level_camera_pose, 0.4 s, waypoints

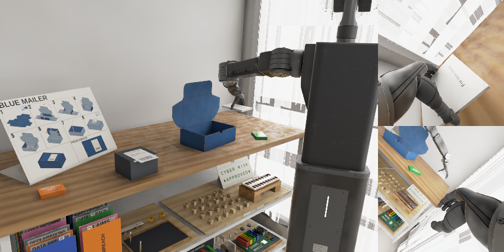R 808 344 1449, -23 95 20, -72 -30 62, 34, tips 12 16 104, 17 63 106, 3 63 105, -10 63 102, -23 65 92. L 302 399 1840, -9 99 12, -71 2 -71, 81, tips 13 19 99, 18 -96 100, 4 -95 102, -10 -94 100, -24 -88 86. Base. Camera 487, 1 27 96, 100 -2 0
R702586612477595520428470562034t500500500i500500500m500500500r500500500l500500500 L575600710491599512429502429081t500500500i500500500m500500500r500500500l500500500 B500500500

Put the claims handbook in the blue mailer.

Ri500499500r500499500 L591591695t499486504i500510504m501505501r500506502
